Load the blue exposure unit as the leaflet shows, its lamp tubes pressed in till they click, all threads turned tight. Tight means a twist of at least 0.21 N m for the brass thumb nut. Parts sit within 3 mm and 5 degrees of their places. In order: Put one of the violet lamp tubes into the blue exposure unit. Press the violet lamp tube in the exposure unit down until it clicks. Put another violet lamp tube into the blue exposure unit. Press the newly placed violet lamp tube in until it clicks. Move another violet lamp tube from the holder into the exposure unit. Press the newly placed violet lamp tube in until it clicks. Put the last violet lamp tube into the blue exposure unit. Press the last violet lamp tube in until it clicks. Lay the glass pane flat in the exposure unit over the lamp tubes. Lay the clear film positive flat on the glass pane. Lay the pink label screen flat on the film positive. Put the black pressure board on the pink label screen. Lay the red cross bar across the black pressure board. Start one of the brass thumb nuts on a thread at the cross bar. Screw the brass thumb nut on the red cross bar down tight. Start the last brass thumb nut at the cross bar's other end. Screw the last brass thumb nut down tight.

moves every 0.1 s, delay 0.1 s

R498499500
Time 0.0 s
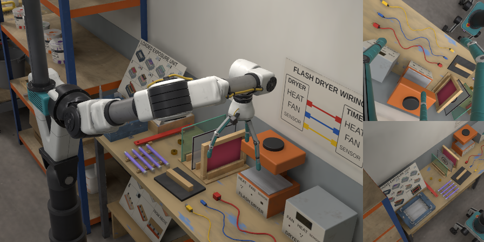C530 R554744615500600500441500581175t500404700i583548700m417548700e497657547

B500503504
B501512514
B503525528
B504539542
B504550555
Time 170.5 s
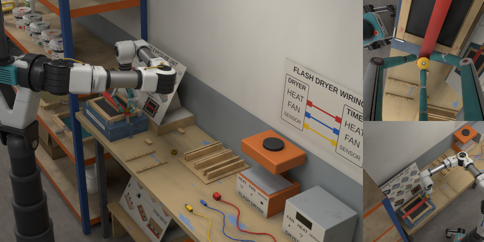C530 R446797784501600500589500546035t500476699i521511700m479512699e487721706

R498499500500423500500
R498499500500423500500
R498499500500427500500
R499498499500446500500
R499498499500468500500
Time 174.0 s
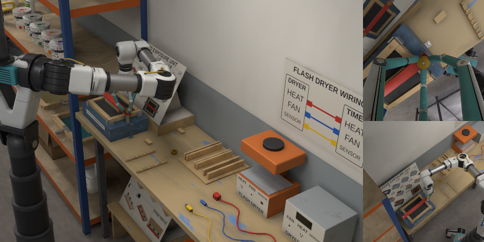C530 R445798784499600500432499427023t500482698i515509699m484509699e486726705

R499499499500577499500
R499498499500577500500
R499498499500577500500i481487492
R499498499500577500500
R499499499500576500500e499505499
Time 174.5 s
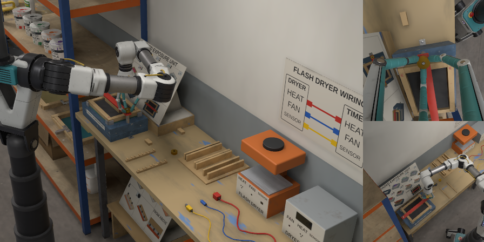C530 R446798785500600501405500532023t500482698i515509699m484509699e485729705

R499499499500573500500
R499499499500553500500
R499498499500531500500
hold
hold
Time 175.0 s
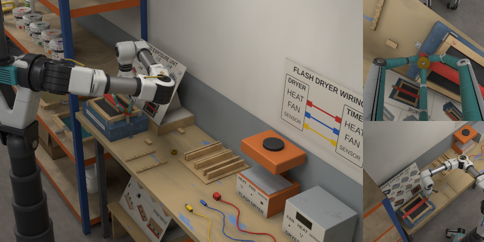C530 R446798785500600501445499584023t500482698i516509699m484509699e485731705

hold
hold
R498498499500496500500t500507498i489494497m510494497
R498498499500489500500t500501500i500500501m500500501
R498498499500470500500t500499500i501500500m499500500
R498499499500449499500t500498500i502500500m499500500
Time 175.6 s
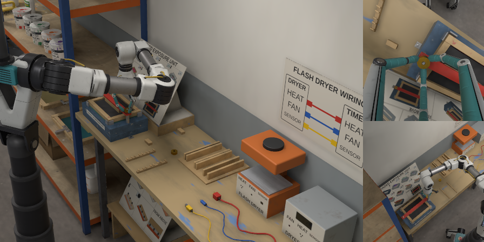C530 R446798785500600501444499583025t500482699i516510700m484510700e485731704

R499499499500433499500t500498500i502500499m499501499
R499499499500426499500t500498499i502500499
R499499500500423500500t500498500
R498499500500422500500t500499500m499501500
R498499500500422500500t500501500
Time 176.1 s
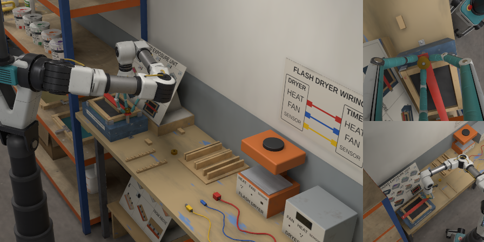C530 R446798784500600500401500515031t500478698i519511699m481510699e485729705

R498499499500422500500t500500501i501501500m499501500e502491500
R499499499500422500500m499501500
R499499499500422500500t500498500m499501500
R499499500500422500500t500499500
R498498500500422500500t500499500
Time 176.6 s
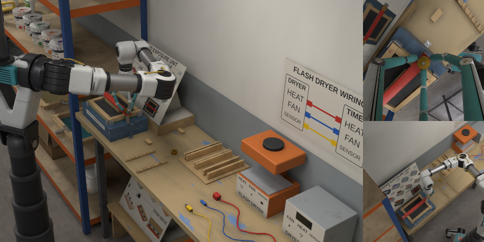C530 R446798784499600500439500421033t500478699i520511699m480512699e486726705

R498498500500422500500
R498498499500422500500
R499499499500422500500
R499499499500422500500
R499499499500422500500
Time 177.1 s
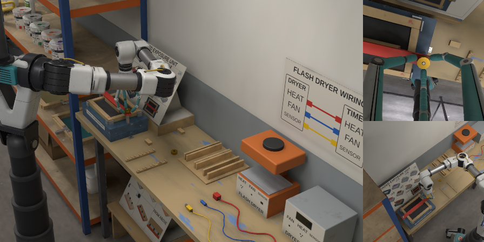C530 R445798784500600499539499408034t500477699i520512699m480512699e486724706

R498499500500422500500
R498498500500422500500e502492499
R498499500500422500500
R499499499500422500500
R499498499500422501500
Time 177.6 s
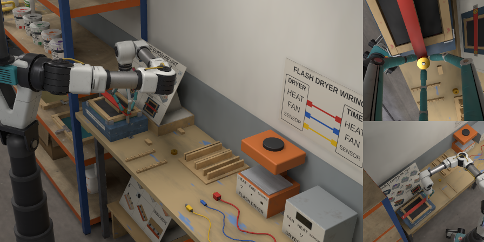C530 R446798785501600499599499489034t500477699i520512699m480512699e486722707

R499499499500422501500
R498498499500422500500
R498499500500423500500
R498499499500426500500
R499499499500446500500
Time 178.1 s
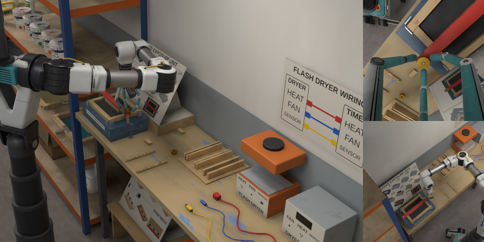C530 R446798784500600500558500581034t500477699i520512699m480512699e487720706

R499499499500468500500
hold
hold
hold
hold
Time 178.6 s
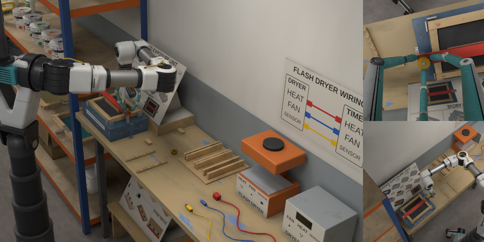C530 R446798784500600500514500599034t500477699i520512699m480512699e487719706

R498498500500502500500t500504500i496498500m504497500
R498498500500504500500
R498498500500508500500t500504500
R499499499500515500500t500504500i496498500m500501500
R499499499500533500500t500499500
R499499499500552500500t500501500i499499500m502498500e501499498
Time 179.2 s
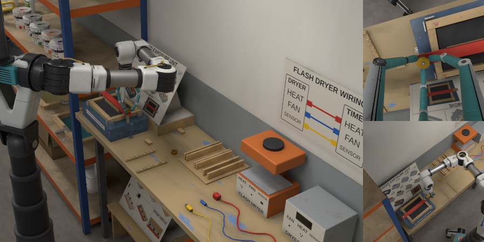C530 R445798784500600500524500597027t500481700i517509700m482511700e487720706

R499499500500566499500t500507498i492496497m509494497
R499499500500573499500t500511497i488495496m513492496
R499499500500575500500t500511496i485495495m513492495
R499499499500576500500t500511496i484495495m513491495
R499499499500576500500i484496495
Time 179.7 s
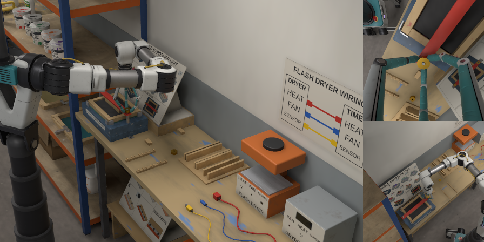C530 R445798784500600500586500551024t500482699i517507699m484510699e487720706

R499498499500576500500t500510497
R499498499500576500500t500512497i482495494m515489494
R499498499500576500500t500510497i484496495m513490495
R499498499500576500500
R499498499500576499500t500512496i482495494m515489494
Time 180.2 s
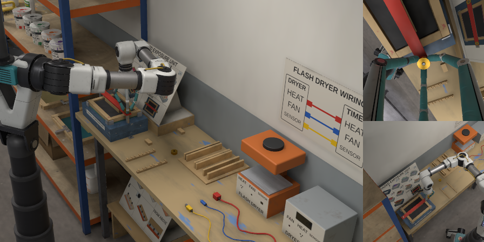C530 R445798785500600500588500453023t500482699i516508699m484510699e486723706

R499498499500576499500
R498498499500574500500i481495493m516489493e500503498
R498498499500562500500t500514495i479494492m519488492
R498498499500549500500
R498498499500539500500t500511497i481496494m515489494
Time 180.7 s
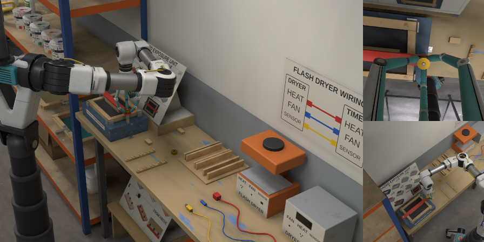C530 R446798785500600500508500400023t500483699i516507699m485510699e486724705

R498498499500534500500t500512496i479496493m517487493
R498498498500532500500t500514496i476495492m518484492
R498498499500532500500
R498498499500532500500i475497492m517483492
R498498499500531500500i474499492
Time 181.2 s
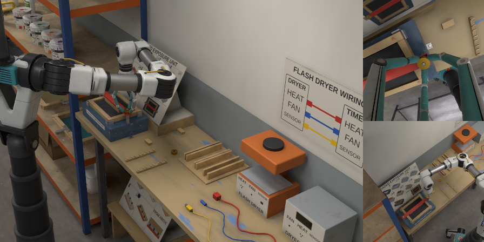C530 R446798785499600500460500408023t500483698i517505699m486511699e486725705

R498498499500525500500i473500491m515481492
R498498499500519500500i473501491
R498498499500514500500i472502492m514479492
R498498499500512500500
R498498499500511500500i472503492m513477492
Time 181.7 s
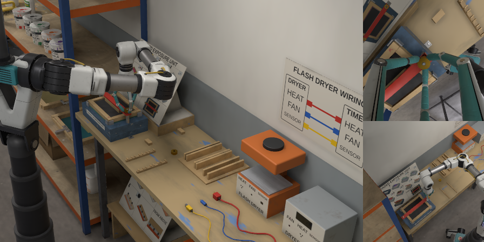C530 R446798785499600500433500426023t500484698i517504699m487513699e486726705

R497498499500511500500
R498499499500497500500t501513496m513476492
hold
Rm512475491
hold
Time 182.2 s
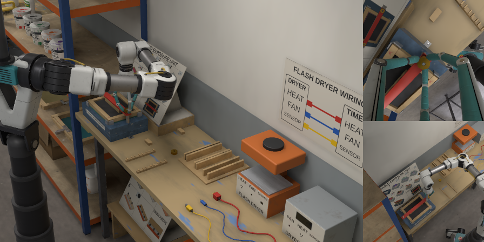C530 R446798784499600500429500429022t500483698i517504699m486512699e486727705

R498498500
Rt500507498i488499497m508490497
R498497500t500499500i501500500m501500500
R500490498m499500500
R502478493t500499500i501502500m498500500
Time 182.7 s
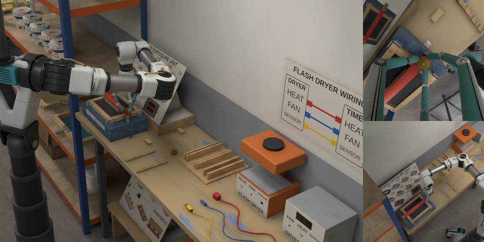C530 R446798785499600500431499428025t500482699i519504699m486513699e486726705

R509471484500498500500t500498500m498500500
R519475472500494500500t500498500i502502500m498501500
R530488464500484499500t500495500i504505500m495501500
R539502461500471499500i503505500m495500500
R544512462500459500500t500497501i502505501m497499500
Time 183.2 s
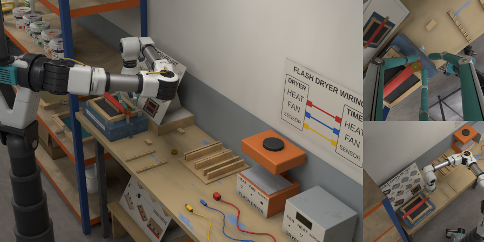C530 R454791775500600501441500419035t500477699i522510699m480514700e490722693

R548516464500452500500t500498501
R549517466500449500500i500502500m499499500
R550516467500448499500
R550516467500448499500
R550516468501447499500
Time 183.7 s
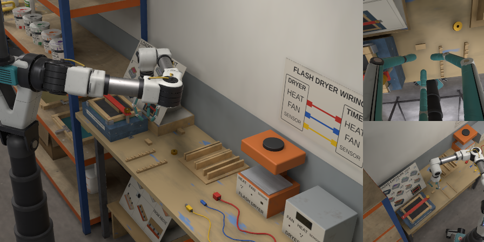C530 R472797763499600500498500400038t500475700i522513699m478513700e493719678

R550517468501447500500
R549519469500447499500
R547524470500450499500
R544530472500455499500
R536535477500466500500
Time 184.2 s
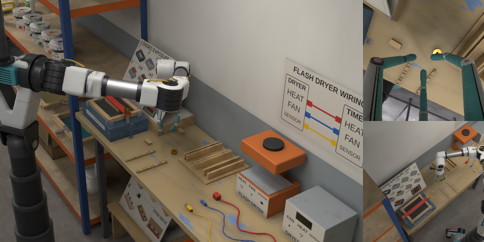C530 R492805751500600500563500422038t500475700i522513699m478513700e493716664

R524536484500479500500
R513530490
R505518496501496499500
hold
hold
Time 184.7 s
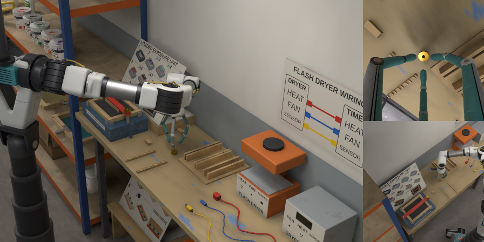C530 R500817746499600500580501440038t500475700i522513699m478513700e492717661

R498499499
hold
R498500500
R497506500
R497513500499500500500
R497519499
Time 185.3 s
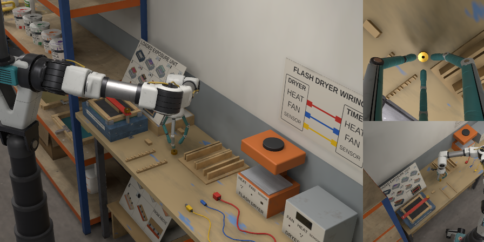C530 R500819746500600501580501440038t500475700i522513699m478513700e492717661

R497522499
R498521499e500505506
R498518499
R499513500
R499509500
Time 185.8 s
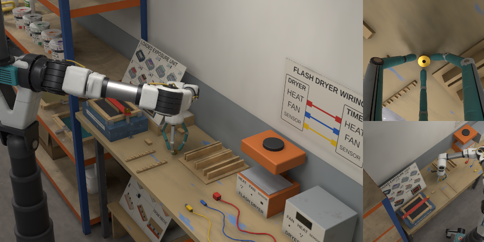C530 R500827746500600500580500440038t500475700i522513699m478513700e492720663

hold
hold
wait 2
Rt500503500i498499500m503499500
Rt500506500i496498500m505498500
Rm505498500
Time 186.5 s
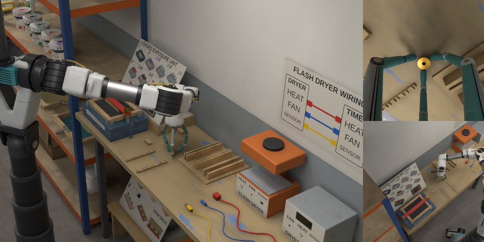C530 R500829746500600500580500440035t500477700i521512699m479512700e492721664

Rt500506500i496498500m504497500
Rt500506500i496497500m504497500
Rt500501500i500499500m500499500
Rt500505498i494496498m506496498
Rt500509496i488493495m512493495
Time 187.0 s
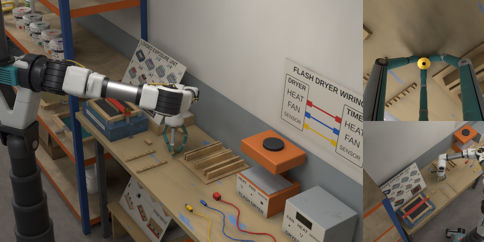C530 R500829746500600500580500440027t500482700i518511700m483510700e492721664

Rt500513495i484491494m517490493
hold
hold
hold
Rt500511497
R499498499
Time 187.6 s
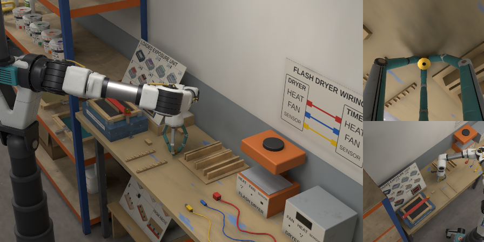C530 R500829746500600500580500440024t500484699i517510699m484510699e492721664

hold
hold
R499492499
R499485499
R499472500
R498460500
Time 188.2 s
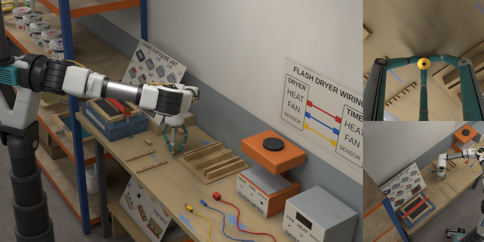C530 R500828746500600500580500440024t500484699i517510699m484510699e492720663

R496446502500498500500
R493437504500496500500
R486434511500490500500
R477437520500483500500
R466446531500475500500i484492494
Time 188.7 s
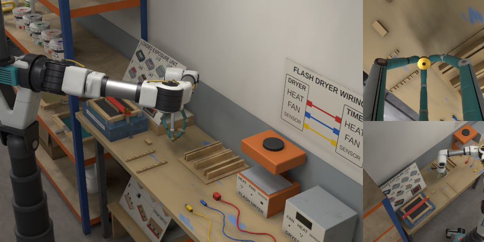C530 R499808747500600500582500443024t500484699i517510699m484510699e493715660

R457456539499469500500
R451466544499465500500
R448473547499463500500e500507551
R448478548500463500500e498505553
R447481550500463500500
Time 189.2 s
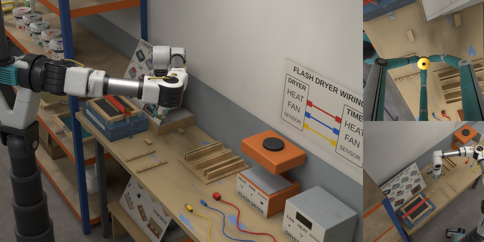C530 R483791761500600500598500480024t500483699i516510699m484510699e493716673

R447485551500463500500
R448489552500463500500
R448492553501463500500
R448495554501463500500
R448496554501463500500
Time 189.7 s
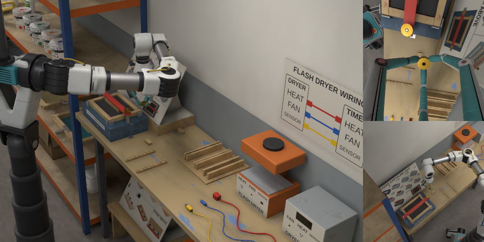C530 R463786782500600499595500530024t500483699i516510699m484510699e490718698

R449497554500463499500
R449497554501463499500
R449497554501464500500
R448497554501464500500
R449497554501463500500
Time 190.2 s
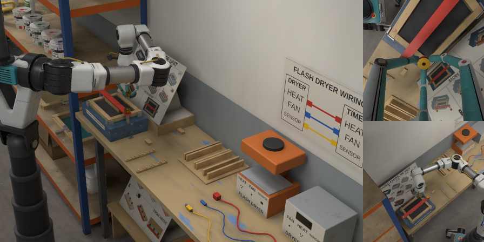C530 R443785803500600500569500573024t500483699i516510699m484510699e479720723

R449497554501463500500
R449497554501463500500
R449498554501465499500
R449499553501467499500
R451501551501474499500
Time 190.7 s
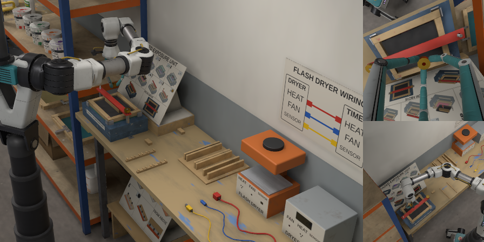C530 R424785825500600500525500597024t500483699i516510699m484510699e461718745

R456505546501481500500i485492495m517492494
R466511535501489500500
R477514523
R487512511
hold
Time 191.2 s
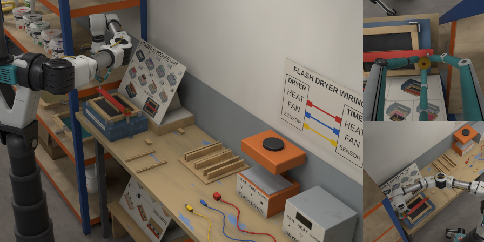C530 R408788842500600499500501600024t500484699i517510699m484510699e440716759

hold
hold
hold
hold
Rt500510497m516490494
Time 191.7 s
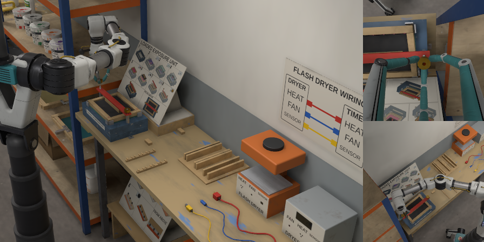C530 R407790843500600500499500600024t500484699i517510699m484510699e439717759

hold
R499499499
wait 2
R498500499500500499500
R498502499
R497504499
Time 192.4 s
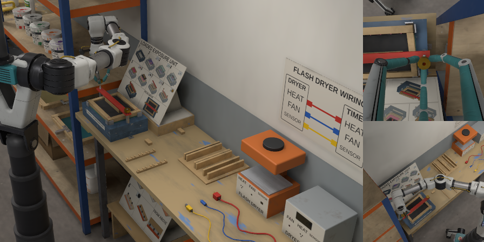C530 R407790843500600500499500600024t500483699i516510699m484510699e439717759

R498506499500500499500
R498506499
R499506499
R499506500
R499506499
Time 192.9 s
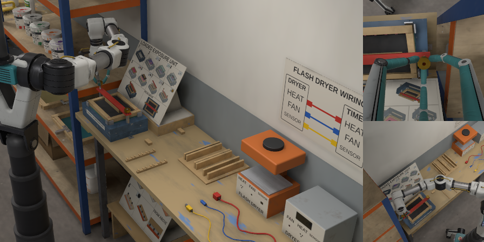C530 R406793843501600500499500600024t500483699i516510699m484510699e438718760

R498506499
R498506499
R498506499
R499506499
R499505499
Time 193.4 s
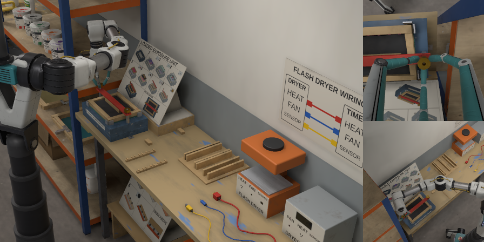C530 R406796843501600500499500600024t500484699i516510699m484510699e438720760

R499504499
hold
hold
R499499499
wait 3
R498499499
hold
R498499499500501500500t500512496i482490493m520489492
R498499499500507500500t500514495i480488492m522488491
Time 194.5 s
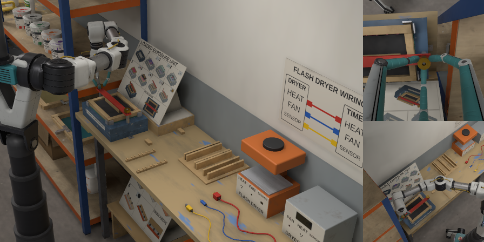C530 R407797843501600500499500600024t500484699i516510699m484510699e438720759

R498499499500516500500
R498499499501534500500t500514496
R498499499501552500500i479489492
R498499499501565500500
R499499499501572500500
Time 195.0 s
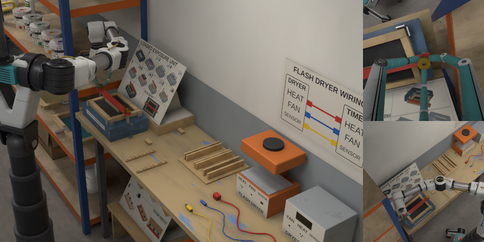C530 R407797844501600501528499596023t500484699i517510699m485511699e438720759

R499499499501574500500
R499499499501575500500i478490492m520486491
R499499499501575500500
R499499499501575500500
R499499499501575500500
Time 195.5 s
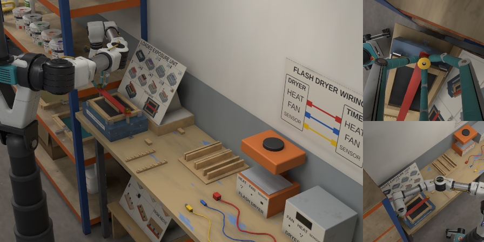C530 R406797844501600500598499519023t500483699i517510699m486510699e437721759

R499499499501575500500
R499499498501575500500t500515495m518486492e497508500
R499499498501575500500
R499499498501575500500
R499499498500575500500
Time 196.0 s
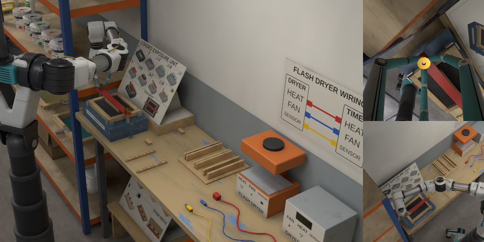C530 R406797844501600500575499434023t500483699i517510699m486510699e437723759

R499499498500575500500
R499499498500575500500
R498499498501575500500
R498499498501575500500i480491493m519487492
R498499498501575500500
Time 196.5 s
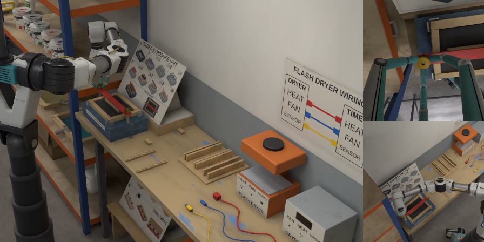C530 R407797844501600500483500401023t500482699i516509699m485509699e436725759

R498499498501575500500
R498499498501575500500
R498499498501575500500
R498499498501574500500
R498499498501574501500
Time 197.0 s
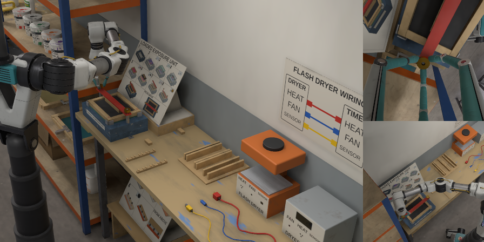C530 R407797844501600501407501463023t500482699i515510699m484509699e437726759

R498499498501575501500e496508500
R498499498501575501500i482489493
R498499498500575500500
R498499498500571500500
R498499498500552500500
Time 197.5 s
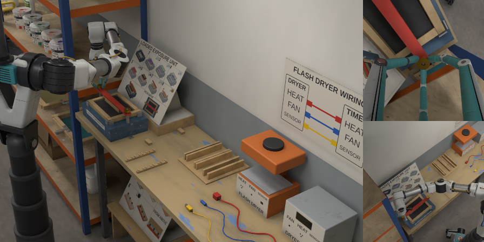C530 R407797844501600501419500559023t500483699i515510699m484509699e436729758

R498499498501530500500
hold
R499499498500504500500
hold
hold
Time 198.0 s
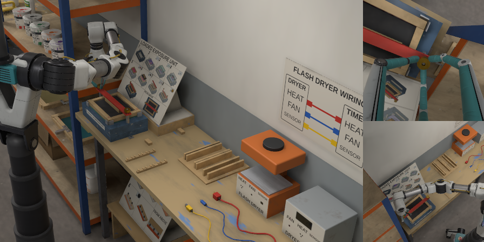C530 R407797844501600501454500589023t500483699i515510699m484509699e436730758

hold
R498499499500496500500t500508498i491494497m511493497
R498499499500488500500t500499500i499500500m500500501
R498499499500467499500i501500500m499500500
R499499499500446499500t500498500i501501500m499501499
